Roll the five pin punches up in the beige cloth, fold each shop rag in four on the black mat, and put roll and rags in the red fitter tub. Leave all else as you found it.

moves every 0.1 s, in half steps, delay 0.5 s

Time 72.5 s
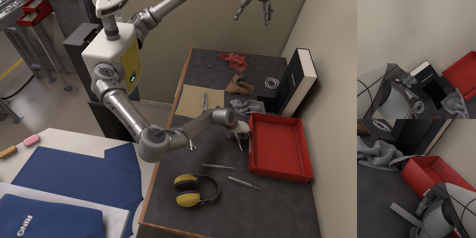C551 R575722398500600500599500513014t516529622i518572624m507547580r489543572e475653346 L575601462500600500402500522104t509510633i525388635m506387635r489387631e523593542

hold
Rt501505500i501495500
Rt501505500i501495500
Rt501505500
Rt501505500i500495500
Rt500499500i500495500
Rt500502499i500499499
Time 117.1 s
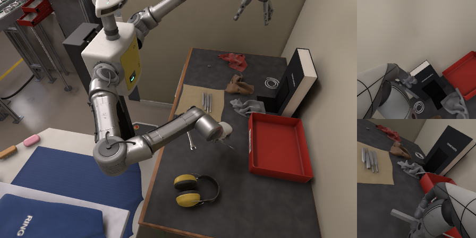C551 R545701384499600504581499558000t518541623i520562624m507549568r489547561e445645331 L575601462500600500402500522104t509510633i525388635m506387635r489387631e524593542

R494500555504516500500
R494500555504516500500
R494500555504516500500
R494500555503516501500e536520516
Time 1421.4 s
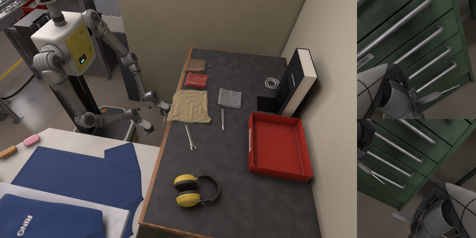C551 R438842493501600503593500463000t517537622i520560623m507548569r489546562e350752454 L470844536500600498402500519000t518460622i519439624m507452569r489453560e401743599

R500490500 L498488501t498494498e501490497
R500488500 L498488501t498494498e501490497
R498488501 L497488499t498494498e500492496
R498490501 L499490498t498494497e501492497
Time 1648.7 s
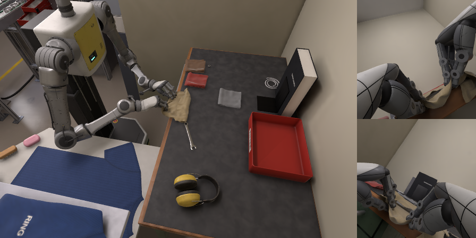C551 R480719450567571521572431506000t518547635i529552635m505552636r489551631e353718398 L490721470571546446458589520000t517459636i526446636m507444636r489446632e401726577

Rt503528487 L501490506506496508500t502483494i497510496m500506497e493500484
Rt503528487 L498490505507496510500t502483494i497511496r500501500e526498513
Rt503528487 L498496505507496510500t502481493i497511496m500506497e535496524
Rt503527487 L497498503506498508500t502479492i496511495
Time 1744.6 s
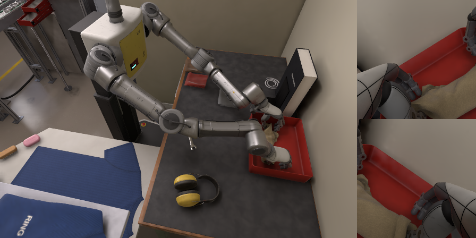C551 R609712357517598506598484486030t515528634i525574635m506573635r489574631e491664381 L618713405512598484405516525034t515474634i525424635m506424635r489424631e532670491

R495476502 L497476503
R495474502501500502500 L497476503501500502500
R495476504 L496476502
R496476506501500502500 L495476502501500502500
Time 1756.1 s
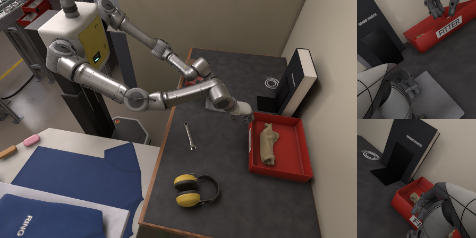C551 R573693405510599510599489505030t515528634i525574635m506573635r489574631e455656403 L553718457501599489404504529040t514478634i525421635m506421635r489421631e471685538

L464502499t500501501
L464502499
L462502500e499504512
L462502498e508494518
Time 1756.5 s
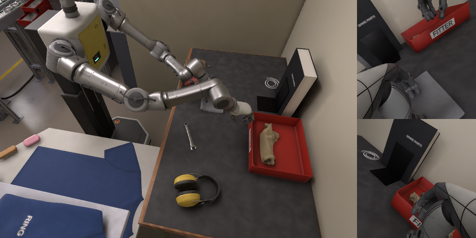C551 R573693405510599510599489505030t515528634i525574635m506573635r489574631e455656403 L544718456501599489404504528040t514478634i525421635m506421635r489421631e469688541

L467504500e504496514
L474504501t500503500
L478504501
L483504501
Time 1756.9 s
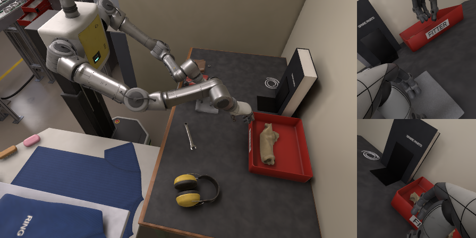C551 R573693405510599510599489505030t515528634i525574635m506573635r489574631e455656403 L538718455501599489404504529039t514477634i525421635m506421635r489421631e469689544

hold
hold
Lt499504500
hold
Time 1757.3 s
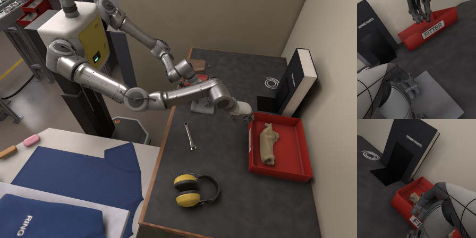C551 R573693405510599510599489505030t515528634i525574635m506573635r489574631e455656403 L532718455501599489404504529039t514476634i525421635m506421635r489421631e469689546

L496502502500500500500
R489496501 L493502503
R482496499 L491502504
R478498499499502498500 L486502504
R472496497 L482502504
R463498495501502497500 L478502506
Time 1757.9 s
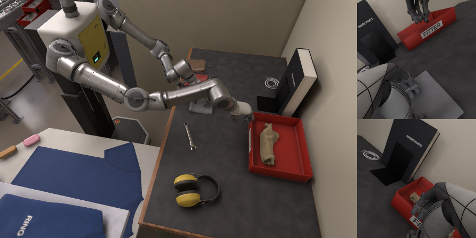C551 R573693405510599510599489505030t515528634i525574635m506573635r489574631e455656403 L531718455500599489404503529039t514477634i525421635m506422635r489421631e469689546

R458498495501502497500 L475502507t500502501m500499500
R455498494501502497500 L473502508
R458496495 L473502508
R458498495499502498500 L475502507
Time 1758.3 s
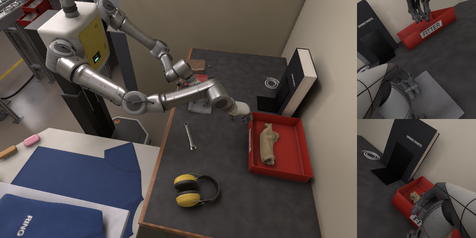C551 R570693404511599509599489504030t515528634i525574635m506573635r489574631e451661398 L529718455500599489404503529040t514478634i525421635m506422635r489421631e468691547

R458498495499502498500 L475502507
R458498495501502497500 L473502508
R458498495 L473502508
R458498495502502499500 L475502507
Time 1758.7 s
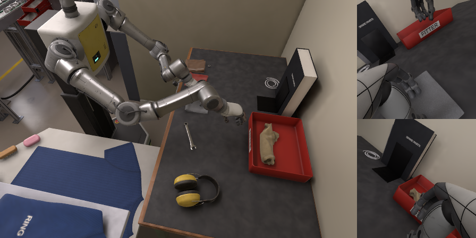C551 R561693402514599509599486502030t515528634i525574635m506573635r489574631e443669390 L524718456500599489404504529040t514477634i525421635m506421635r489421631e466693549

R459498497499502498500 L475502507
R460498494499502498500 L473502508e497506508
R460498494 L472502506
R458498495502502499500 L475502507t500502500
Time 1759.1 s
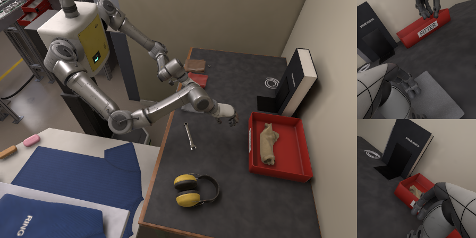C551 R553693401516598509599484500030t515528634i525574635m506573635r489574631e435674384 L518718457500599489404504529040t514477634i525421635m506421635r489421631e465695550

R457498493501502497500 L475502507
R458498495499502498500 L472502506
R458496495499502498500 L472502506
R458496495499502498500 L473502508
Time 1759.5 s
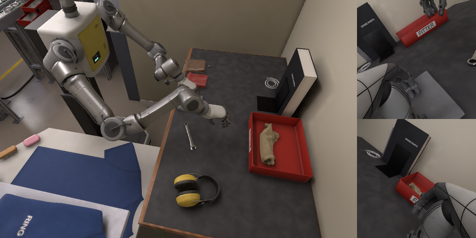C551 R544692399518598508598482499030t515528634i525574635m506573635r489574631e428679380 L513718458501599489404504529040t514478634i525421635m506421635r489421631e463697552

R458498495501502497500 L475502507t500502500
R460498494501502497500 L475502507
R460498494499502498500 L472502506
R458498495499502498500 L472500506
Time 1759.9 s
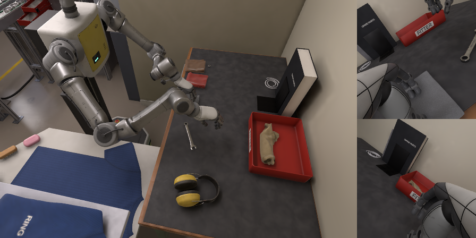C551 R534692397521598508598480497030t515528634i525574635m506573635r489574631e419682376 L507718459500599489404504529040t514477634i525421635m506421635r489421631e461699553

R458498495 L475500507
R463498497500502500500 L478500506t500499500m500501500
R471498498500502500500 L480498505
R479498498 L485500505
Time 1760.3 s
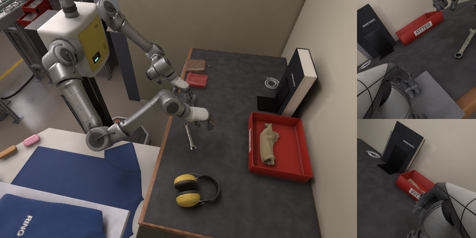C551 R527692396523597508597478495030t515528634i525574635m506573635r489574631e411685372 L503718460500599489404503529040t514478634i525421635m506421635r489421631e459701554

R484498499499500498500 L491500504t500499500
L495498502
R496498502 Lm500500501
hold
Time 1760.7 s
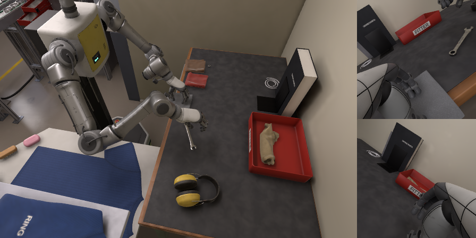C551 R518692394524597507597476494030t515528634i525574635m506573635r489574631e404687370 L498718461501599489404504529041t514479634i525421635m506421635r489421631e457703554

hold
hold
hold
Lm500499500
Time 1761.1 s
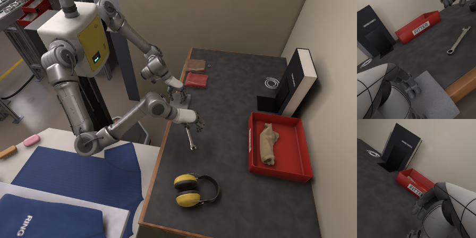C551 R516692394525597507597476493030t515528634i525574635m506573635r489574631e402688369 L496718461501599489404504529040t514478634i525421635m506422635r489421631e457704555

R501498502
hold
L499500503
Le506494504
hold
R495498502 L499496503
R487498506501500497500 L499490503
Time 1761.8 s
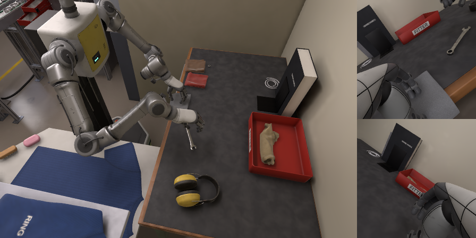C551 R516692394525597507597476494030t515528634i525574635m506573635r489574631e403688369 L496718461501599489404504529040t514478634i525421635m506422635r489421631e457704554

R477498508500500496500 L497480503
R470498511500498496500 L498472505
R465498516499498494500t499497500i500503500m500504500r500503500 L500470509
R461498520500498491500t499493500i500507500m500507500r500507500 L501472513
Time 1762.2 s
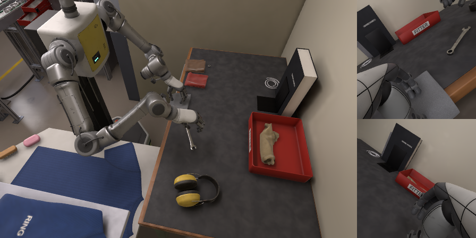C551 R516692394525597507597476494030t515528634i525574635m506573635r489574631e402688369 L497718461500599489404504529040t514477634i525421635m506422635r489421631e458703555

R467498519500498491500t498490500i500510500m500510500r500510500e464496484 L501478511
R483498510t498489500i500511500m500511500r500511500e475458459 L499488507
R495500502500500500500t498489500i500511500m500511500r500511500e487432449
Rt498489499i500511500m500511499r500511500e495422450
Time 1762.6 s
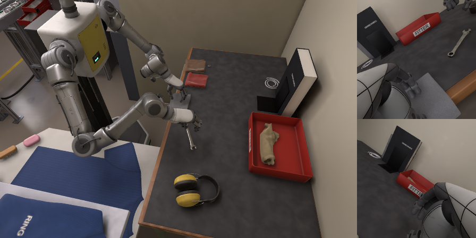C551 R511692395529596507596472494031t515527634i525575635m506574636r489575631e397690369 L497713462500599489404504529040t514477634i525421635m506421636r489421631e459702554

Rt498489499i500510500m500511499r500511500e496420453
Rm500507500e500422461
R497496503e500424467 Lt500501500i500499500r500499500
R485498511501500497500e490454478 L501492511t500502500i500498500m500498500r500497500
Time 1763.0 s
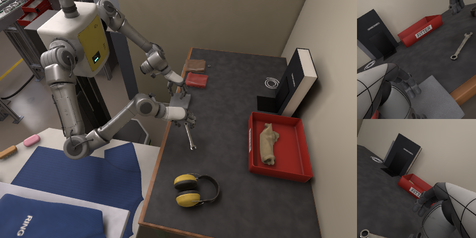C551 R506692398532594507595468495052t513517634i525586635m506585636r489586631e390684362 L497710463500599489404504529040t514477634i525421635m506421636r489421631e460701555

R469500523500498491500e475498494 L506484522500498500500i500498500
R460504534499498487500 L508478532
R458506539499498487500 L510478537500498500500
R461506540500498487500 L513484543
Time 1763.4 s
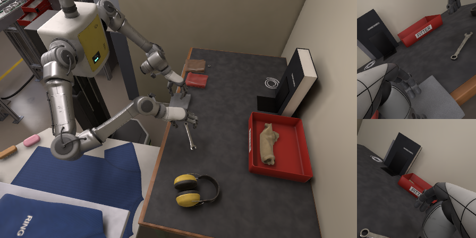C551 R507692398532594507595468495076t511505634i525597635m506597635r489598631e389667353 L497710463500599489404503529040t514478634i525421635m506421636r489421631e460701555

R464508543500498485500 L514486546500498500500
R467510544498498486500 L514488544500498500500
R467510544499498487500 L514490546500498500500e503492536
R469510543499498487500 L514492546500498500500e502492539
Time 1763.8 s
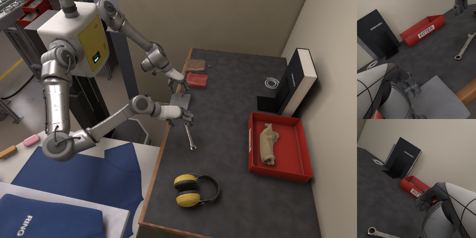C551 R500693403538592507592462496077t511504633i525597635m506597635r489598631e383670353 L498707468500599489404503528044t514479634i525419635m506419636r489418631e461700558

R471510542499498487500 L514494546e499496536
R471508542500498487500 L514498544500498500500e496498535
R472510544500498487500 L514498544e496496535
R472512546499498487500 L514500546500498500500e494496536
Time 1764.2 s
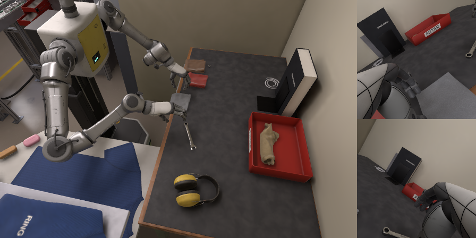C551 R493695411548588507588452497077t511504633i525597635m506597635r489598631e376682358 L502704477501599489404504526044t514479634i525419635m506419636r489418631e461699566

R471514548499498487500 L516498545500498500500e494496536
R472514550499498489500 L516498545500498500500e494494536
R474514549499498489500 L515498548
R474514549501498488500 L516498550
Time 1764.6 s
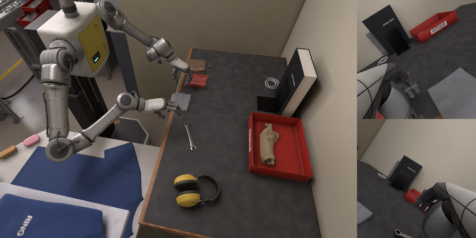C551 R487696420556582507583444498077t511504633i525597635m506597635r489598631e370693365 L505704486501599489403504525044t514479634i525419635m506419636r489418631e460698574

R476516548501498488500 L518498549500498500500
R479518549499498489500e477536550 L518500549
R482518548500498491500 L518500549
R485518544500498491500 L518498549
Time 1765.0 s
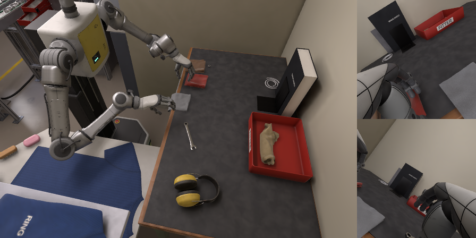C551 R482699430563577507577437500077t511504633i525597635m506597635r489598631e364704375 L509704496501599489403503524044t514479634i525419635m506419636r489418631e458697583

R487518543500498491500 L518498549499498498500
R490520540501500488500 L515498548
R495520537501500488500 L515498548502498499500
R498520534500500491500e485522549 L514498546
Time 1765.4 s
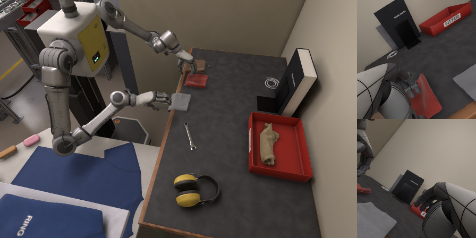C551 R478703441569572508572430501077t511504633i525597635m506597635r489598631e358712387 L513704507500599489403503523044t514479634i525419635m506419636r489418631e456696591

R503520530502498490500 L514500546500498500500
R504522527502498490500 L516502545
R504524529502500490500 L514504546500498500500
R504524527500500491500 L513504547
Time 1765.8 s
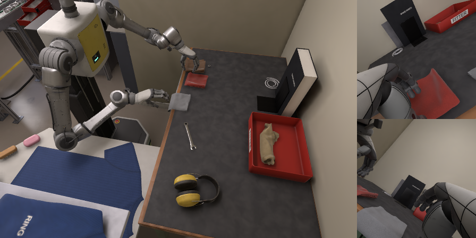C551 R476707450575566508566425501077t511504633i525597635m506597635r489598631e352719400 L517704517501599489403504522044t514479634i525419635m506419636r489418631e453694599

R505526526500500491500e489512549 L513506547500498500500e485486531
R506528523502500490500e500508533 L514508544
R510530522502500490500e507506516 L515508542500498500500
R510526517501500493500e519502494 L511506539500496500500
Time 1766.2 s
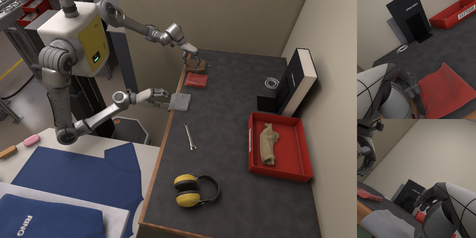C551 R477712456579560509561421501077t511504633i525597635m506597635r489598631e348723412 L521704527501599489402503521044t514479634i525419635m506419636r489418631e450692606

R508522514501500493500e525498478 L509506533
R507516510501498493500e525498478 L507504525
R505512506500498496500e520500482 L504502518
R503506503 L501502511
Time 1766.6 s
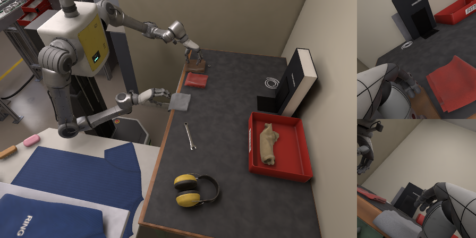C551 R478717462583555508555416500077t511504633i525597635m506597635r489598631e346725421 L525706537501599489402503520044t514479634i525419635m506419636r489418631e446690612

hold
hold
hold
hold
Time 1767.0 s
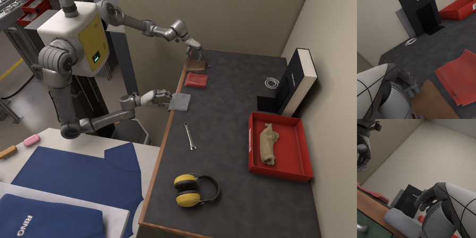C551 R481722466586550509550413499077t511504633i525597635m506597635r489598631e351725416 L527708545501599489402503519044t514479634i525419635m506419636r489418631e444689615

hold
R498500496 L498498496
R498500495 L500498496
hold
hold
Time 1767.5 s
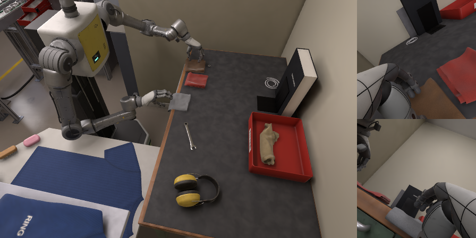C551 R481722466586550509550414500077t511504633i525597635m506597635r489598631e352725416 L527708545501599489402503519044t514479634i525419635m506419636r489418631e443689616

hold
L497502499
L497508497
L497512497
L497516499
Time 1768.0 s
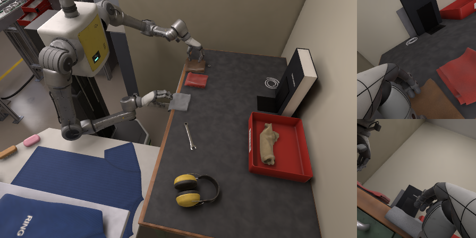C551 R481723465586550509550414500077t511504633i525597635m506597635r489598631e352725416 L528708545501599489402503519044t514479634i525419635m506419636r489418631e444689615

L497518499
L497518499
L497518499
L497516499
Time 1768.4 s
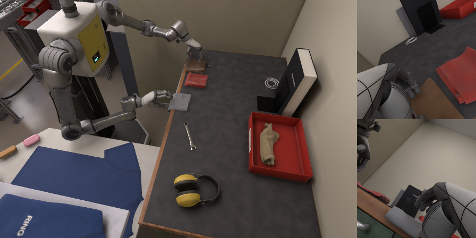C551 R481723465586550509550414500077t511504633i525597635m506597635r489598631e352725416 L527710545501599489402503519044t514479634i525419635m506419636r489418631e443690615

L497514499
L497510499
hold
L499498498
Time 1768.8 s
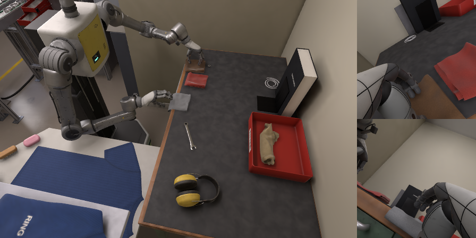C551 R481723465586550509550414500077t511504633i525597635m506597635r489598631e352725416 L527714545501599489402503519044t514479634i525419635m506419636r489418631e442692615

hold
hold
L497498499
L497500499
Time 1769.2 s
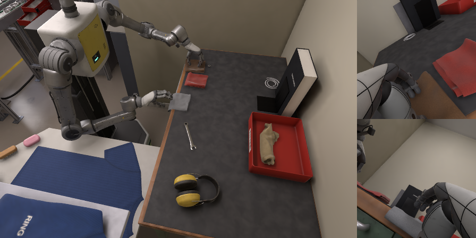C551 R481723465586550509550414500077t511504633i525597635m506597635r489598631e352725416 L527717545501599489402503519044t514479634i525419635m506419636r489418631e440693614

L497502499
L497502499
L497502499
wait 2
L499502498t500501500
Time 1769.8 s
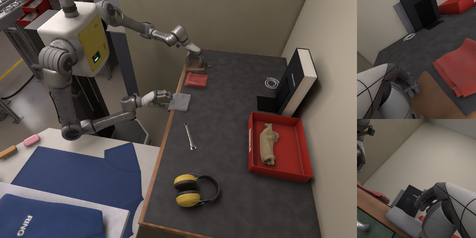C551 R481723465586550509550414500077t511504633i525597635m506597635r489598631e352725416 L527717545501599489402503519044t514479634i525419635m506419636r489418631e440693614

hold
Lm500499500
L497500499
hold
Lm500499500
hold
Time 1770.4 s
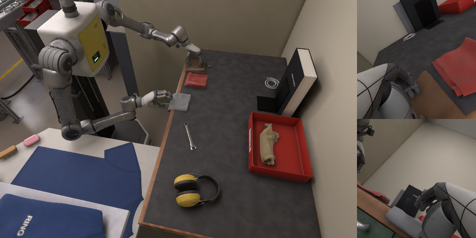C551 R481723465586550509550414500077t511504633i525597635m506597635r489598631e352725416 L528718545501599489402503519044t514480634i525419635m506419635r489418631e440693614

hold
L493500499
L487500501502502499500
L482500504502504499500
L477500504500504500500
L476500505500506500500
L476500505500506500500
L477500506500506500500
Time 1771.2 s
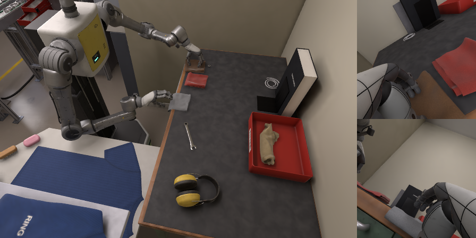C551 R481723465586550509550414500077t511504633i525597635m506597635r489598631e352725416 L527718545501599489402503519044t514479634i525419635m506418635r489418631e440693615

L476500505500506500500t500501501m500501500
L477500504500504500500
L477500504500504500500
L482500504500504500500t500499499
